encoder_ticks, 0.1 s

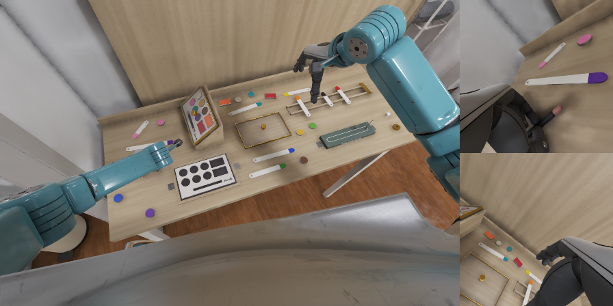R joints 27 43 -20 113 34 -85 30, 481 -300 294, 0 0 -100, 100 0 0, 96, tips 15 -12 123, 21 106 124, 4 106 125. L joints 42 14 -83 55 13 -73 118, 468 203 -5, 0 0 -100, -60 -80 -1, 0, tips 17 -35 105, 19 -55 107, 6 -43 72. Torso joints 521. Base. Camera 83 -13 710, 47 -9 -88, -19 -98 0
2356,2536,1821,3337,2440,1082,2389,96,15,-12,123,21,106,124,4,106,125,2524,2210,1099,2677,2194,1219,3393,0,17,-35,105,19,-55,107,6,-43,72,521,0,0,2048

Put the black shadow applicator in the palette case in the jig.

2357,2536,1821,3337,2440,1082,2389,96,15,-12,123,21,106,124,4,106,125,2529,2236,1104,2742,2197,1181,3388,0,17,-38,105,19,-53,106,6,-43,69,521,0,0,2048
